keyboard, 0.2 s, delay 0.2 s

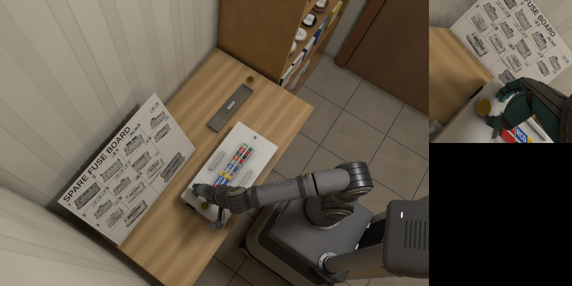R -1 1214 287, 0 100 0, -81 0 58, 38, tips 11 14 105, 20 64 105, 6 65 105. Base. Camera 1290, 2 93 37, 100 -3 0

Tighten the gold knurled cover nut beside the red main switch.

> s1
